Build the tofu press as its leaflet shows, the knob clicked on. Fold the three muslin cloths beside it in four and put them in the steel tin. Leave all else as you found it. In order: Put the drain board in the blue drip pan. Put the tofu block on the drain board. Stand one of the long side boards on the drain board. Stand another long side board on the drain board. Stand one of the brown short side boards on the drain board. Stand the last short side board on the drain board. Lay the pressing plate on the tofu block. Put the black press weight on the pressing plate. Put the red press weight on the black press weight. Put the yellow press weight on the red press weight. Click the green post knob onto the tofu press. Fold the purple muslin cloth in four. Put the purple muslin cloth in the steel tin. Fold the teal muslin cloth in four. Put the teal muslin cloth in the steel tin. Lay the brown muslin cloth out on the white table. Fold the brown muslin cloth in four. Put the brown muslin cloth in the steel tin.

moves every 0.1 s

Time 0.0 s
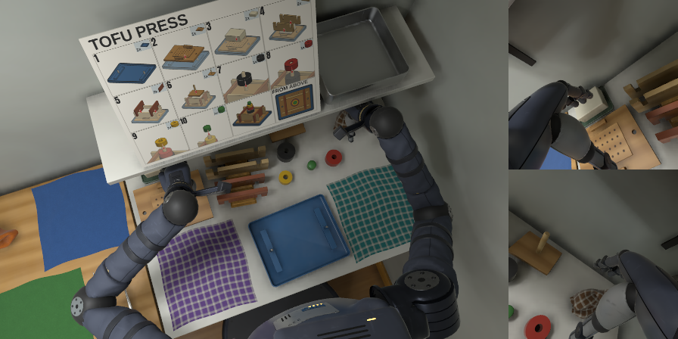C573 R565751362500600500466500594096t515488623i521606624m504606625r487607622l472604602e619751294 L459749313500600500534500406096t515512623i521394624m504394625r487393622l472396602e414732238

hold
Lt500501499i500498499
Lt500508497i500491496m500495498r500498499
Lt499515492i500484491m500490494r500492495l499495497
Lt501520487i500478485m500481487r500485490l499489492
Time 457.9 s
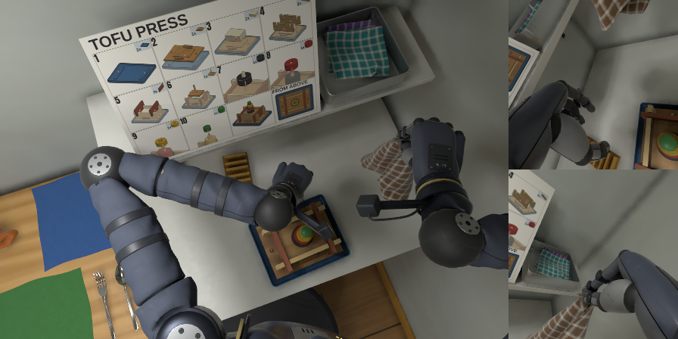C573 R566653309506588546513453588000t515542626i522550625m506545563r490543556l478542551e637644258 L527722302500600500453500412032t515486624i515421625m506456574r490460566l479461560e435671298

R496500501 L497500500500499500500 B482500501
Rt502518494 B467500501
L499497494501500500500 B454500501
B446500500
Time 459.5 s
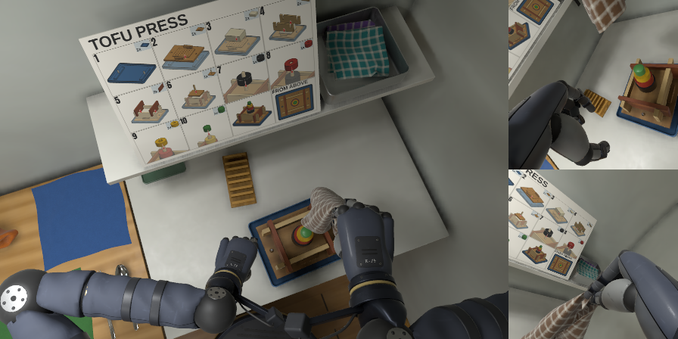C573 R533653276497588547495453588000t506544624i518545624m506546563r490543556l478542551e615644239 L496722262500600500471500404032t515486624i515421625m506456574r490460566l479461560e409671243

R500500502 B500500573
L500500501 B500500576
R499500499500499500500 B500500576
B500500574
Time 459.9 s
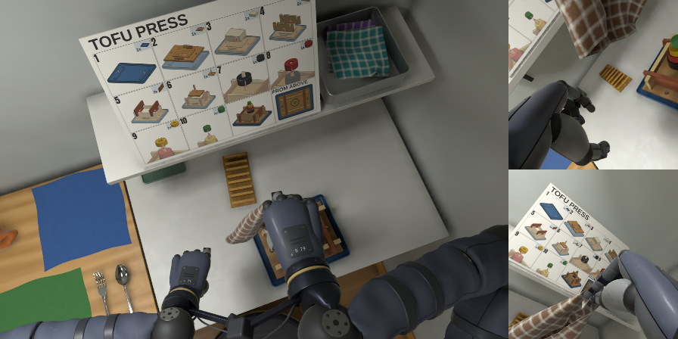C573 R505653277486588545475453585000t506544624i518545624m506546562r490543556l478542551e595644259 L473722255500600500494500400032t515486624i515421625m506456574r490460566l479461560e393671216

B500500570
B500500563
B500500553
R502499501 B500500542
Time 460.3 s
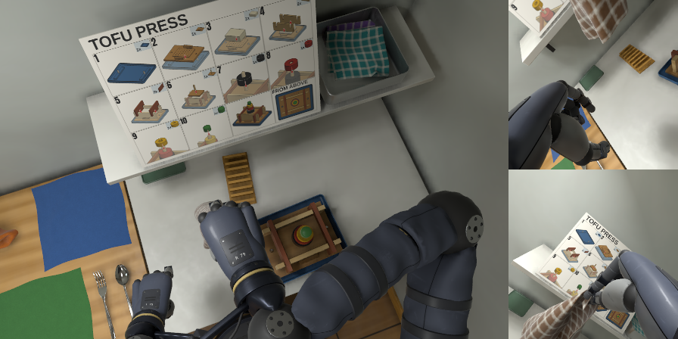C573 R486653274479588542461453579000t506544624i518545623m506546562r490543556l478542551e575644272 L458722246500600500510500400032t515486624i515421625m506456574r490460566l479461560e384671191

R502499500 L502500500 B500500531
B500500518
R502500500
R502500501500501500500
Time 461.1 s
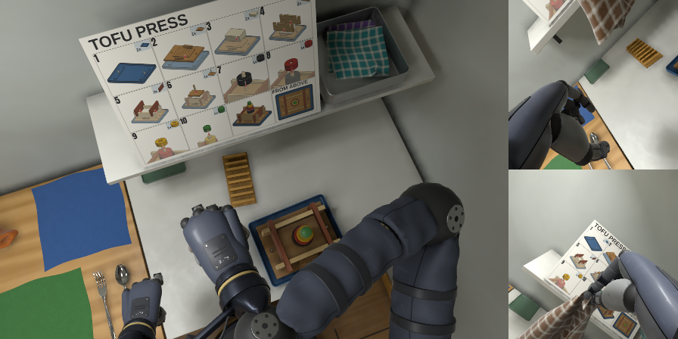C573 R480653272477588541457453577000t506544624i518545623m506546562r490543556l478542551e568644275 L453722242500600500516500401032t515486624i515421625m506456574r490460566l479461560e383671183

hold
R500500500
hold
hold
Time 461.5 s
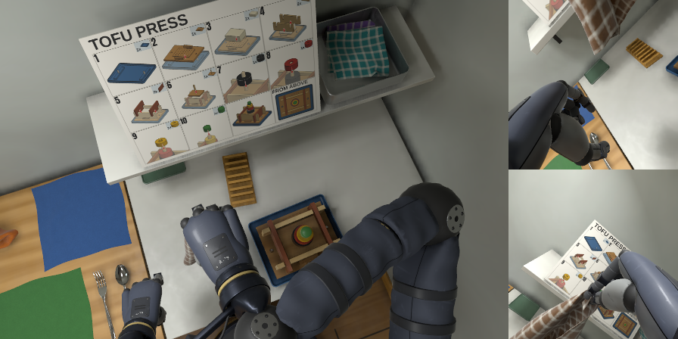C573 R480653272477588541457453577000t506544624i518545623m506546562r490543556l478542551e568644275 L453722242500600500516500401032t515486624i515421625m506456574r490460566l479461560e383671184

hold
hold
hold
hold
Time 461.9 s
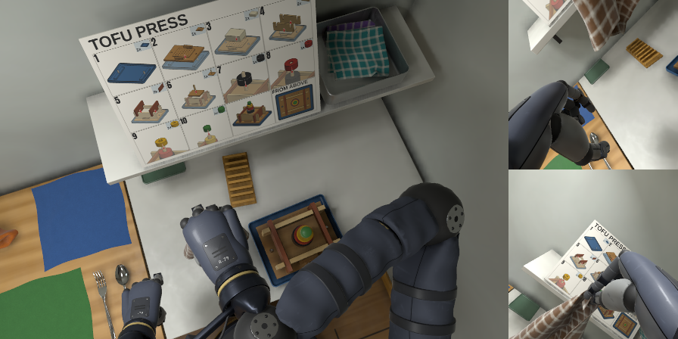C573 R480653272477588541457453577000t506544624i518545623m506546562r490543556l478542551e568644275 L453722242500600500516500401032t515486624i515421625m506456574r490460566l479461560e383671184

hold
hold
hold
hold
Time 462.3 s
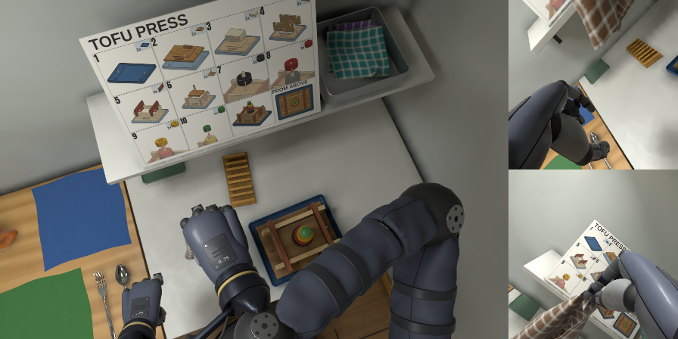C573 R480653272477588541457453577000t506544624i518545623m506546562r490543556l478542551e568644275 L453722242500600500516500401032t515486624i515421625m506456574r490460566l479461560e383671184

hold
hold
hold
hold
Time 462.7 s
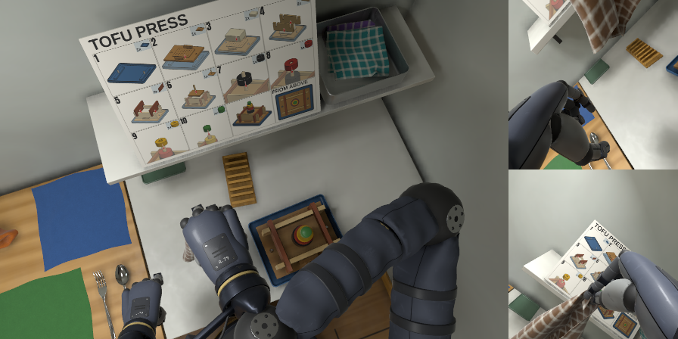C573 R480653272477588541457453577000t506544624i518545623m506546562r490543556l478542551e568644275 L453722242500600500516500401032t515486624i515421625m506456574r490460566l479461560e383671183

hold
hold
hold
hold
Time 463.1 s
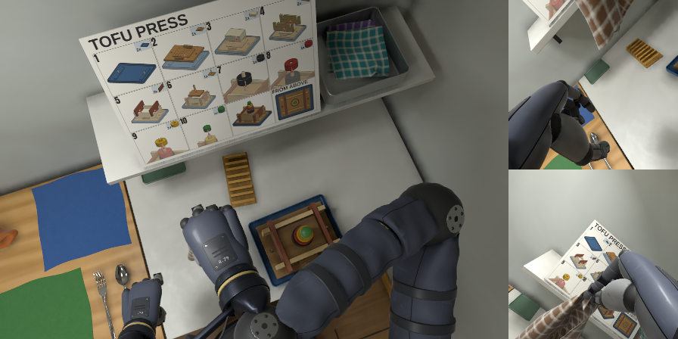C573 R480653272477588541457453577000t506544624i518545623m506546562r490543556l478542551e568644275 L453722242500600500516500401032t515486624i515421625m506456574r490460566l479461560e383671184

hold
hold
hold
hold
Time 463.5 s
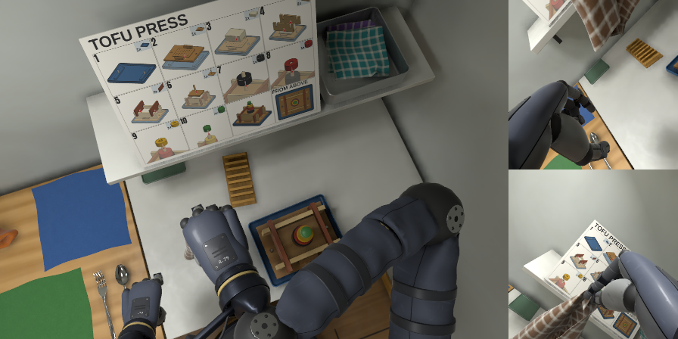C573 R480653272477588541457453577000t506544624i518544623m506546562r490543556l478542551e568644275 L453722242500600500516500401032t515486624i515421625m506456574r490460566l479461560e383671184

hold
hold
hold
hold
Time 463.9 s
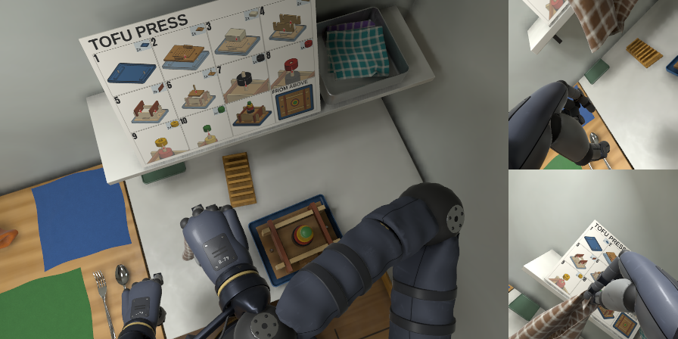C573 R480653272477588541457453577000t506544624i518544623m506546562r490543556l478542551e568644275 L453722242500600500516500401032t515486624i515421625m506456574r490460566l479461560e383671184

hold
hold
hold
hold
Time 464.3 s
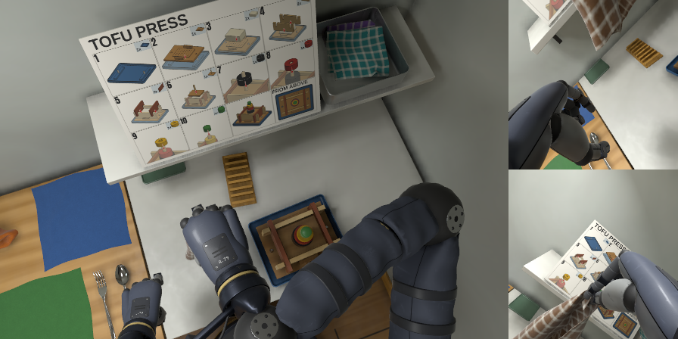C573 R480653272477588541457453577000t506544624i518544623m506546562r490543556l478542551e568644275 L453722242500600500516500401032t515486624i515421625m506456574r490460566l479461560e383671184

hold
hold
hold
hold
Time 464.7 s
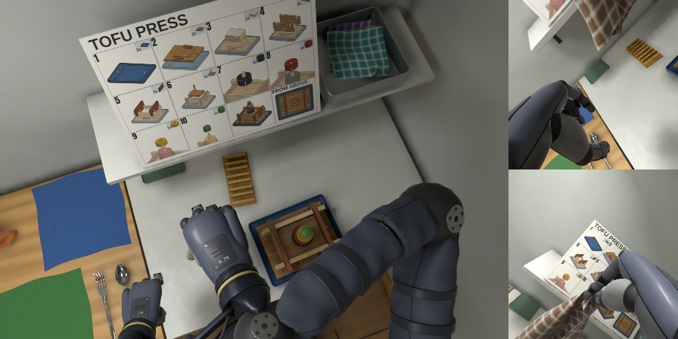C573 R480653272477588541457453577000t506544624i518544623m506546562r490543556l478542551e568644275 L453722242500600500516500401032t515486624i515421625m506456574r490460566l479461560e383671184

hold
hold
hold
hold
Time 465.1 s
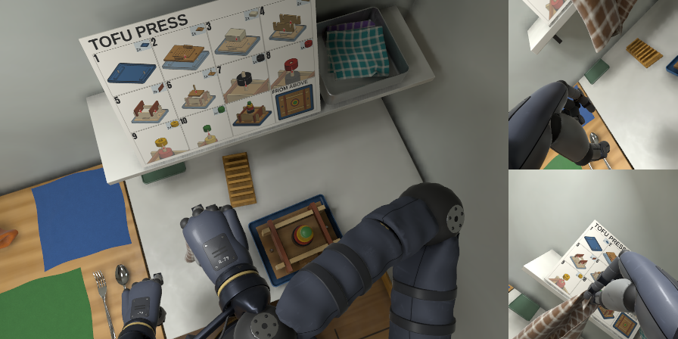C573 R480653272477588541457453577000t506544624i518544623m506546562r490543556l478542551e568644275 L453722242500600500516500401032t515486624i515421625m506456574r490460566l479461560e383671184

hold
hold
hold
hold
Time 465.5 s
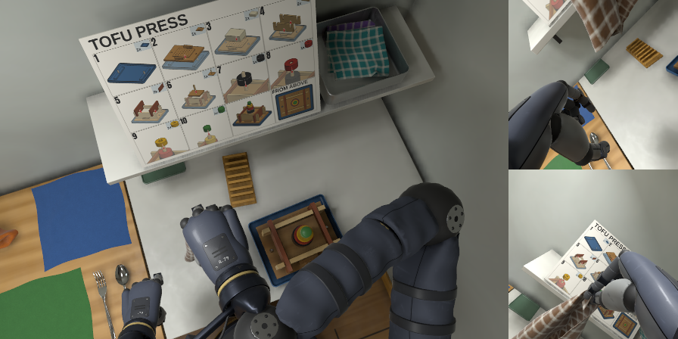C573 R480653272477588541457453577000t506544624i518544623m506546562r490543556l478542551e568644275 L453722242500600500516500401032t515486624i515421625m506456574r490460566l479461560e383671184

hold
hold
hold
hold
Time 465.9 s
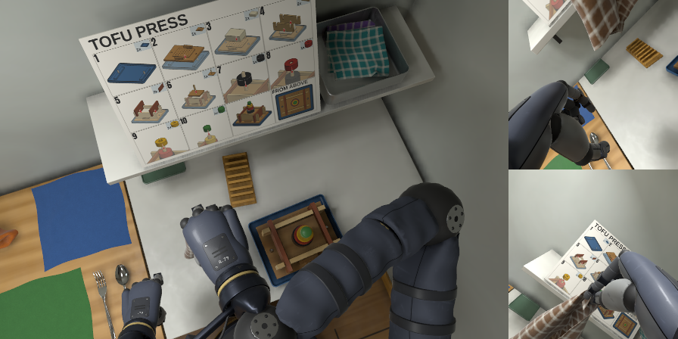C573 R480653272477588541457453577000t506544624i518544623m506546562r490543556l478542551e568644275 L453722242500600500516500401032t515486624i515421625m506456574r490460566l479461560e383671184

hold
hold
R500502501
R500505502500499500500
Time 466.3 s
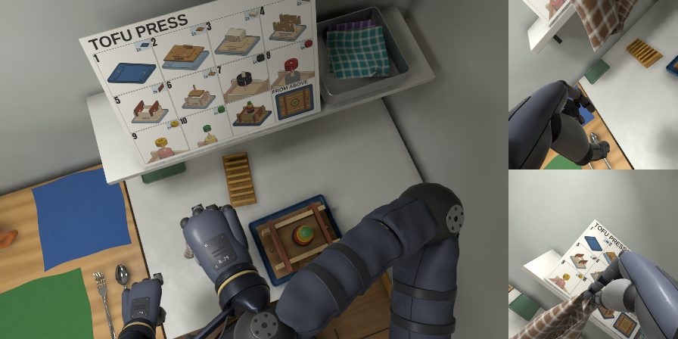C573 R480654272477588541457453577000t506544624i518544623m506546562r490543556l478542551e568644275 L453722242500600500516500401032t515486624i515421625m506456574r490460566l479461560e383671184

R500509503
R501511504499499499500
R501513505499498499500
R500515506499498500500
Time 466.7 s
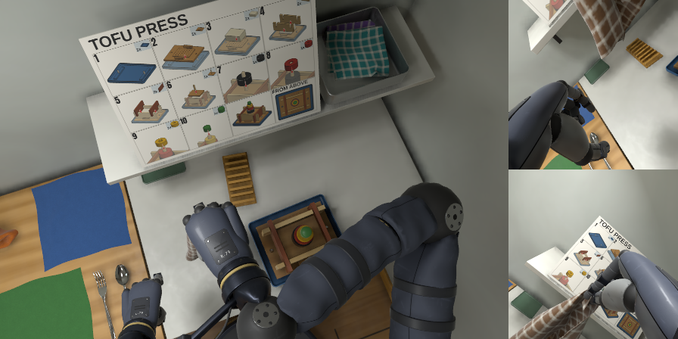C573 R480658273477589540455454577000t506544624i518544623m506546562r490543556l478542551e570648276 L453722242500600500516500401032t515486624i515421625m506456574r490460566l479461560e383671184

R500517507499498500500
R500519507499498499500
R500520508499497499500
R500520508499497499500
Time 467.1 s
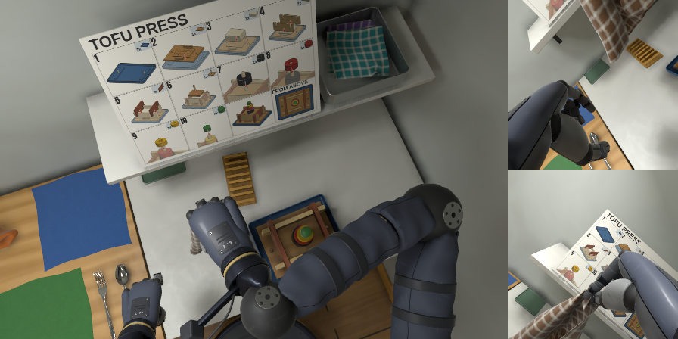C573 R480667277476590537451456575000t506544624i518544623m506546562r490543556l478542551e573654277 L453722242500600500516500401032t515486624i515421625m506456574r490460566l479461560e383671183

R500520508499498499500
R500520507499498500500
R500520507499497500500e510512500
R500520507499497499500e510511500
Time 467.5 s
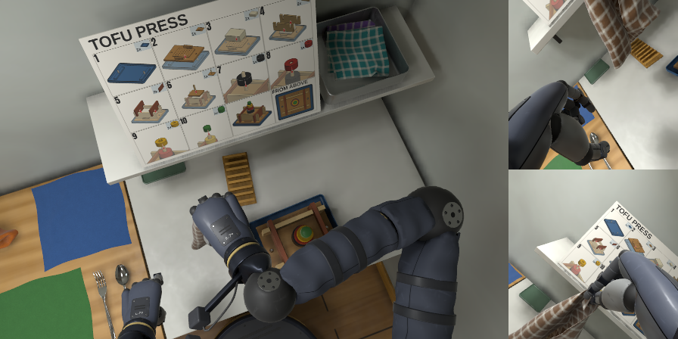C573 R480676280476591535448458574000t506544624i518544623m506546562r490543556l478542551e576660278 L453722242500600500516500401032t515486624i515421625m506456574r490460566l479461560e383671183

R500520508498498499500e508511500
R500521508498498499500
R500520508499497500500
R500520507499497500500
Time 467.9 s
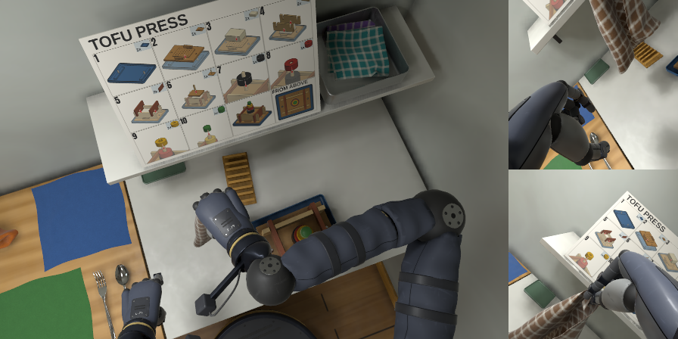C573 R480684283476592532445460573000t506544624i518544623m506546562r490543556l478542551e580665277 L453722242500600500516500401032t515486624i515421625m506456574r490460566l479461560e383671183

R500519507499498499500
R500518507499498499500
R500516506499498500500
R500514505499498500500
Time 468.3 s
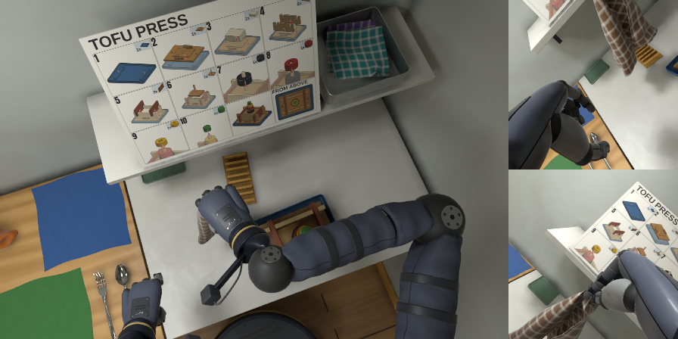C573 R480692286476592530442461572000t506544624i518544623m506546562r490543556l478542551e583671277 L453722242500600500516500401032t515486624i515421625m506456574r490460566l479461560e383671183

R500512505
R500510504500499499500
R500507502
R500504501500499500500
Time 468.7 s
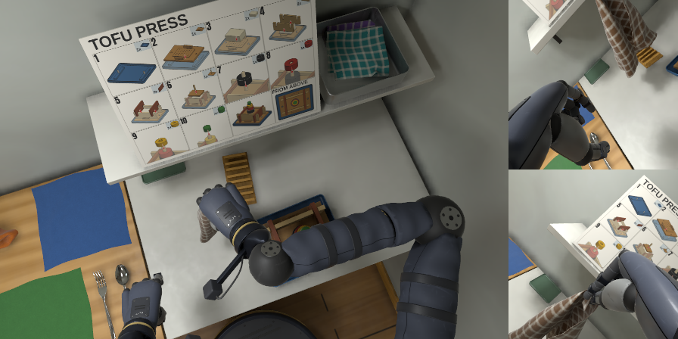C573 R480696288476593529441462571000t506545624i518544623m506546562r490543556l478542551e584673277 L453722242500600500516500401032t515486624i515421625m506456574r490460566l479461560e383671184

R500502501
hold
hold
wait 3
R500500500500499500500 L500500500t500498500i500501500
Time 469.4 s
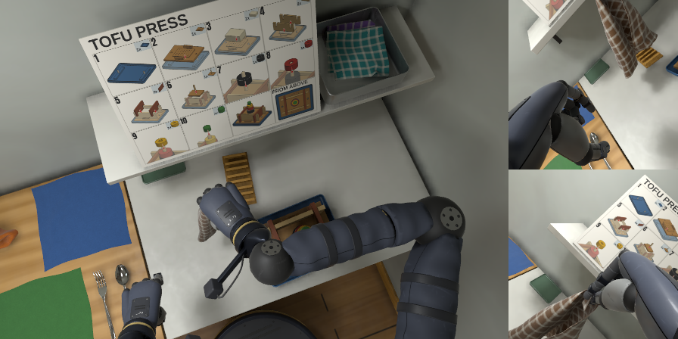C573 R480697288476593529440462571000t506545624i518544623m506546562r490543556l478542551e584674277 L453722242500600500516500401032t515486624i515421625m506456574r490460566l479461560e383671184

R500500500500498500500 L500501501500500499500t500494500i500504500m500500499r500500499l500500499
R500499500500496500500 L499502502500501498500t500496500i500503500m500501500r499500500l500501500
R500499500500495500500 L498502503500501498500t500497500i500503500m500501500
R501500500500493500500e511497497 L497502504501501497500t500493499i500507499m500500498r500500499l500500499
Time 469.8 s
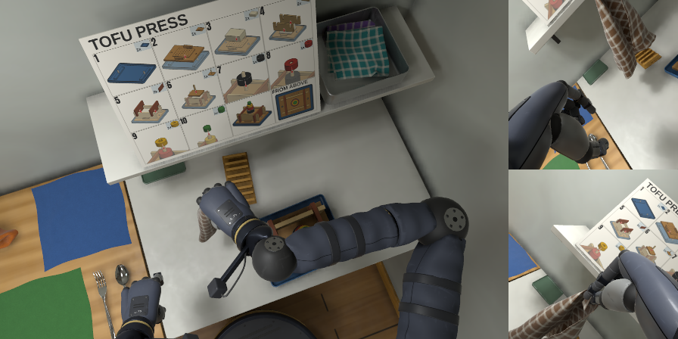C573 R479697288475593528437462568000t506545624i518544623m506546562r490543556l478542551e586674276 L453722243502600500515500401026t515482624i515424625m506457574r490460566l479461560e382672182

R501500501499492500500 L497503506501501496500t500499500i500502500m500499500r501500500l500499500
R500500501500492500500 L497505507500501494500t500494500i500506500m500500499r500500499l500499499
R500500501500492500500 L497506507500501494500t500503501i500498501m500500502r500500501l500500501
R500500501500492500500 L495506508501502494500m500500501
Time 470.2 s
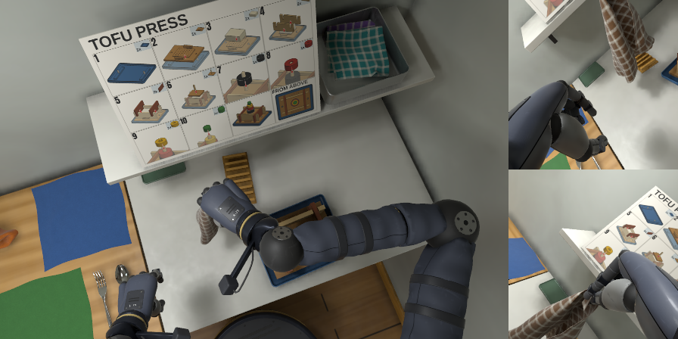C573 R479697288472593524429463560000t506545624i518544623m506546562r490543556l478542551e590673275 L451724246509600500513499401020t515477624i515429625m506457573r490460565l479461559e381674178

R500499501500492500500 L495505508501502494500
R500500501500492500500 L496505508501502493500
R501500501500492501500 L496505508501502493500
R501500501500491501500 L495506508501501494500
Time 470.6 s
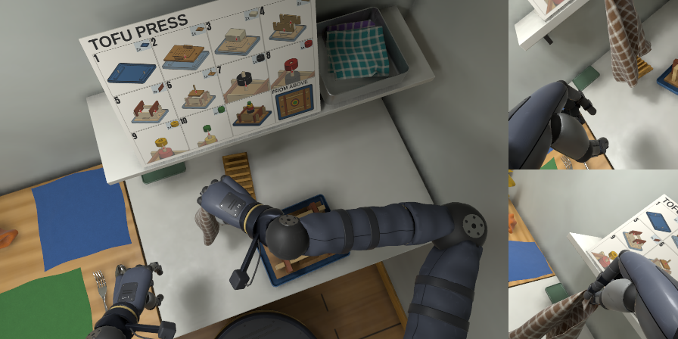C573 R479697288469593521422463551000t506545624i518544623m506546562r490543556l478542551e593673273 L450727249519598501510499401024t515481624i515426626m506457574r490460566l478461560e380676173

R500500501500491500500 L496506508501501494500
R500500501499492500500 L496506508501502494500
R500500501499492500500 L495506508501502493500
R500500500500492500500 L495505508501502493500
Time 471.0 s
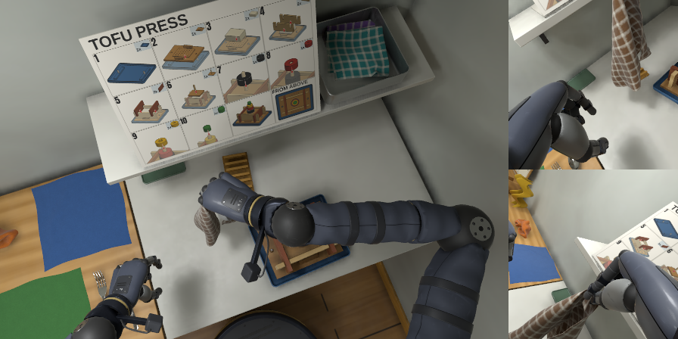C573 R479697289466593516417463541000t506545624i518544623m506546562r490543556l478542551e596673273 L448729253528596502508499400024t515481625i515426626m506457574r490460566l478461560e379678170

R500499501500492500500 L496505508501502494500
R500499501500492500500 L496506508500502494500
R501500501500492500500 L496506508500501494500
R501501501500492500500 L497506508501501494500
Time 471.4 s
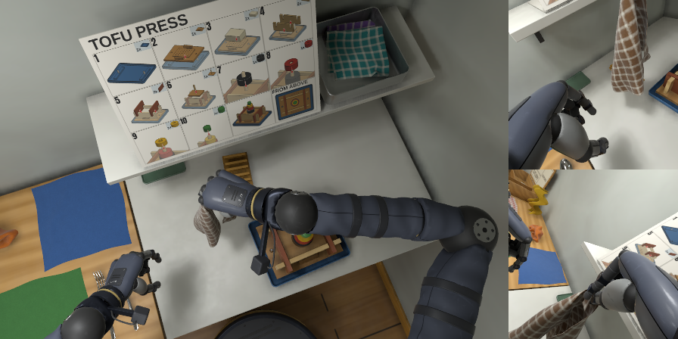C573 R479697289465593513413463532000t506545624i518544623m506546562r490543556l478542551e597672272 L447731256536593501505499400024t515481625i515426626m506457574r490460566l478461560e379680169

R500500501500492500500e501496500 L498506508501502494500t500498500i500501500
R500500501500492500500 L499506508500502494500t500494499i500506499m500500499r500500499l500500499
R500499501500491501500 L501505509500502493500t500499500i500501500m499500500r499500500l501500500
R500500501500491500500 L503505509500502493500t500499500m500500501r499500500
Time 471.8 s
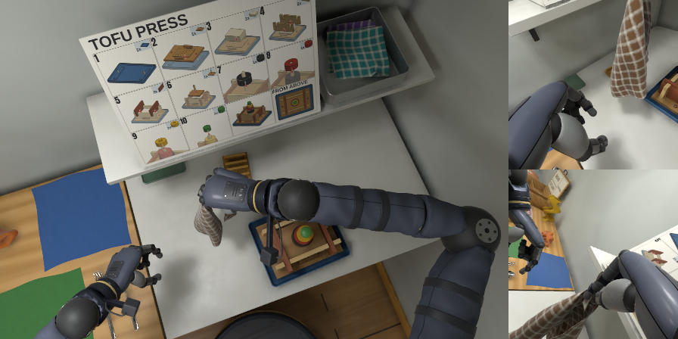C573 R479697289463593508409462519000t506545624i518544623m506546562r490543556l478542551e597672272 L447734260546589500502499400019t515477624i516430625m506457574r490460566l479461559e379682170

R500500501500492500500 L504505510500502494500t500501500m500500501r500500501
R500500501499492500500 L503505510500502494500
R500500501499492500500 L503505509500501494500e502502507
R500500501500492500500 L504505509500501494500
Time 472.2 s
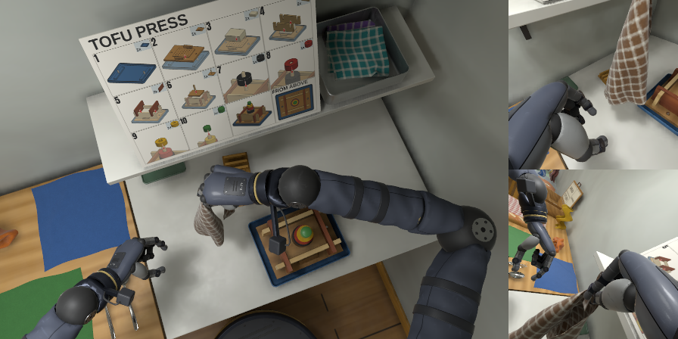C573 R479697290463593503408463508000t506545624i518544623m506546562r490543556l478542551e596673272 L449736264554584499499499400021t515478624i516427626m506457575r490460566l479461560e380684173

R500500500500492500500 L504504509500502494500
R500500501500492500500 L504505509500502493500
R499500501500492500500 L504505510500502493500
R499500501500492500500e495503502 L503505510500502494500
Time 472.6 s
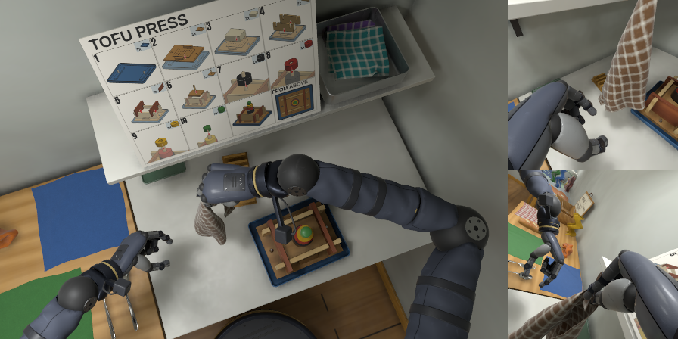C573 R479697290463593499407463497000t506545624i518544623m506546562r490543556l478542551e594676273 L451738268562579497496499400021t515478624i516427626m506457575r490460567l479461560e382687176

R500500501500492500500 L503505510500502494500
R500499501500492500500 L504506509500502494500
R500499500500491500500 L504505509500502494500
R500500501500491500500 L504505509500501494500
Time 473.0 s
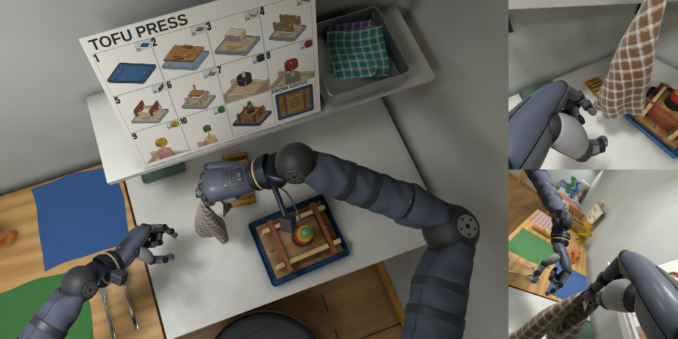C573 R479697290463593494408463485000t506545624i518544623m506546562r490543556l478542551e591677274 L453740273568573494493499400021t515478624i516427626m506457575r490460567l479461560e384692179

R500500501500492500500 L504505509500501494500
R500500501500492500500 L503505508500502494500
R500500501500492500500 L503504507500502495500
R499500500500493500500 L502503505500501496500
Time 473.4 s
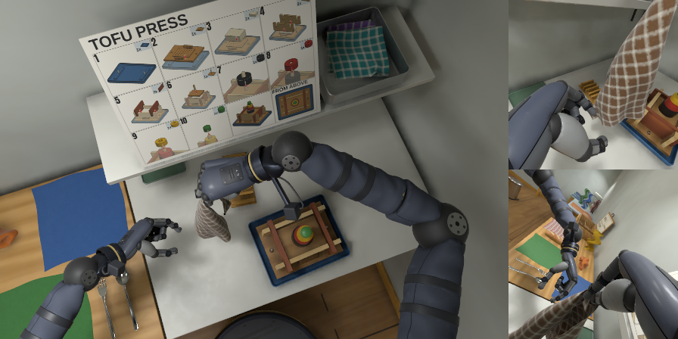C573 R479697290464593490411463474000t506545624i518544623m506546562r490543556l478542551e588679275 L454742276574567493490500400021t515478624i516427626m506457575r490460567l479461560e387698182

R499500500500495500500 L502502504
R500499500500496500500 L501501503500500498500
L501500502
R500500500500499500500
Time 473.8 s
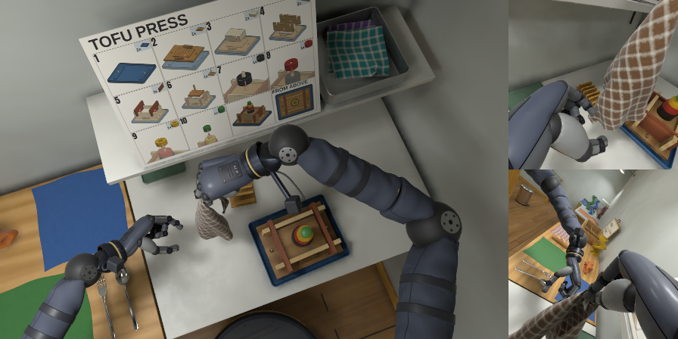C573 R479697290465593488413462469000t506545624i518544623m506546562r490543556l478542551e586680276 L455742278576564492490500401021t515478624i516427626m506457575r490460567l479461560e388700183

hold
hold
hold
hold
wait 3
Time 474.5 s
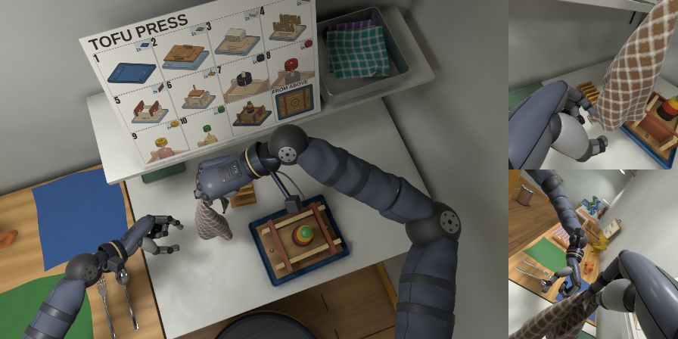C573 R479697290465593487413463468000t506545624i518544623m506546562r490543556l478542551e585680276 L455742278576564492490500401021t515478624i516427626m506457575r490460567l479461560e388700183

hold
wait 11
Li500501500
R500499500500501500500 Lt500498500i500503499r500500499
R500499500500502500500 L500501499500500499500t500493499i500508498m500500498r500500498l500500498
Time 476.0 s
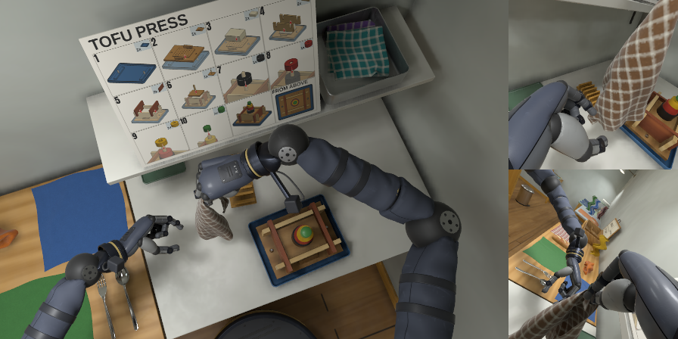C573 R479697290465593488413463469000t506545624i518544623m506546562r490543556l478542551e586680276 L455743278576564492490500401021t515478624i516428625m506457575r490460566l479461560e388700183

R501498499500504500500 L499501499500499497500t500499500i500502500m500500499r500500499l500500499
R501497499500505500500e508494498 L499501499499498496500t500496499i500505499m500500499r500500499
R500496498500506500500 L499500499499497496500t500502501i499498501m500500501r500500501l500500501
R500495498500508500500 L499501498500496495500t500497500i500502500
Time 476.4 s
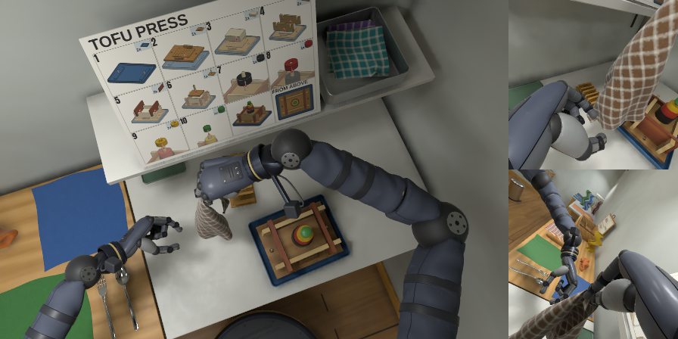C573 R479696290464593490411463475000t506545624i518544623m506546562r490543556l478542551e588678275 L455743277579560494492500400014t515474624i516433625m506457573r490460565l479461559e388702182

R501495499500509500500 L499502497499495493500t500502501i500497501
R500495499500508500500 L499502497499495492500i500499500
R500496499500508500500 L499502498499495492500
R500496499500508500500 L498502498499495492500t500501500
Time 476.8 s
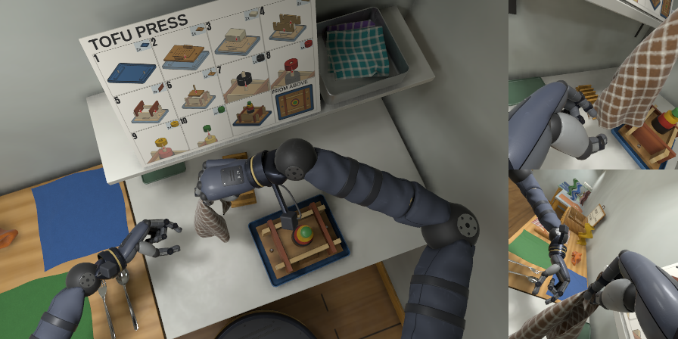C573 R479694290463593495408463487000t506545624i518544623m506546562r490543556l478542551e592676274 L454743276586551499500499400017t515476624i515431625m506457574r490460566l479461559e389706178

R501495499500508500500 L498502498499495492500
R501495498500508500500 L499502497499494492500e500507490
R501495499500508500500 L499502497499494492500
R500495499500508500500 L499502497499495492500
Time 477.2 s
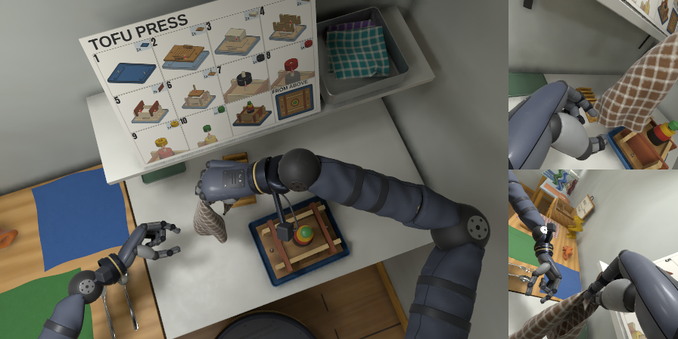C573 R479692290463593499407463498000t506545624i518544623m506546562r490543556l478542551e594673273 L454744276591541506508497400017t515476624i515431625m506457574r490460566l479461559e389709174

R500496498500508500500e504488498 L499502497499495492500
R500496499500508500500 L499502498500495492500
R500495499500509500500 L499502498500495492500
R500495498500508500500 L500503497499495491500
